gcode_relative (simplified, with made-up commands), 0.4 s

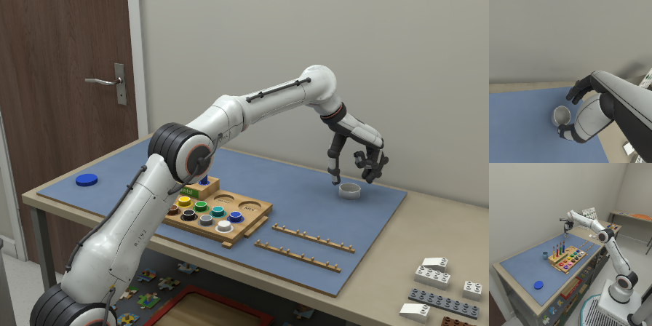R 789 -314 68, 0 1 -100, 64 -77 -1, 68, tips 21 22 177, 33 111 179, 9 111 178, -14 57 94, -31 55 84. Base. Camera -509 -580 677, 84 37 -41, 41 -91 1

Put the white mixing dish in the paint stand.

G91 G1 X-0.2 Y0.1 Z-3.0 A0.0 B0.0 C0.0 S68.5
